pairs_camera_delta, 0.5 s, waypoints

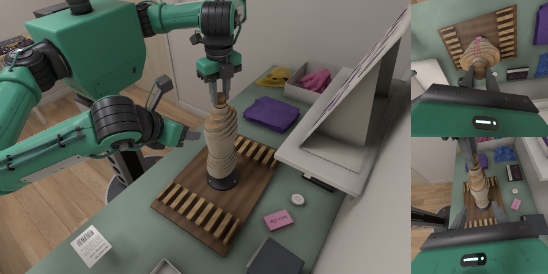R -50 -16 580, 48 5 88, 81 35 -46, 59. L 42 -114 670, 6 73 68, 86 -38 33, 28. Base. Camera 776, -7 -72 -69

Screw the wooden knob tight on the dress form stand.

R: position x=+1 y=-1 z=+0 rotation rx=-0.1 ry=+0.0 rz=+0.0 | L: position x=+3 y=-1 z=+3 rotation rx=+0.9 ry=+5.8 rz=+5.1 grip=-10 | base forward=+0 left=+0 turn_left=+0.0
